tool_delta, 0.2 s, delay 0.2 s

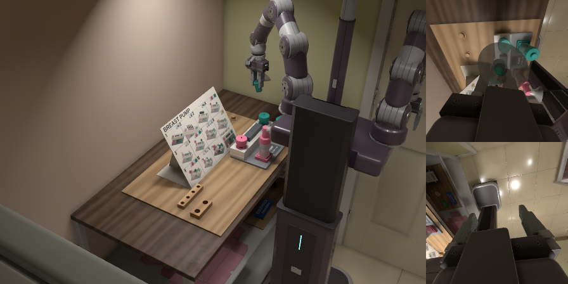R 782 1110 1683, 0 100 0, 85 0 -53, 94. L 210 1118 2034, 3 100 -8, 71 -7 -70, 32. Base. Camera 2250, 0 58 81, 100 0 0

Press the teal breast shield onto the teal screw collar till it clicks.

R500500500500500500500 L522528513510503533491 B500500500
